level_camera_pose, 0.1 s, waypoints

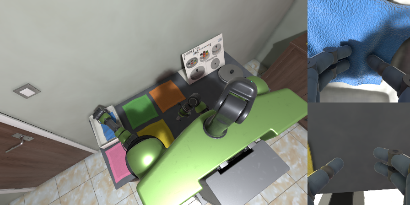R 115 1098 420, 0 100 0, 86 0 51, 43, tips 0 -30 145, 12 29 146, -12 29 146. L -521 1173 475, 1 100 -1, -51 2 86, 22, tips 0 20 145, 12 -19 146, -12 -20 147. Base. Camera 1980, -9 89 46, 99 10 0
R529775355500600500586500551043t500500500i500500500m500500500 L370793369501600499449502586022t500500500i500500500m500500500 B500500500

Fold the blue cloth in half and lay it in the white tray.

R526774356499600500586501551042t500499500 L370789369501600499452502587022t500500499i500501499m500501499
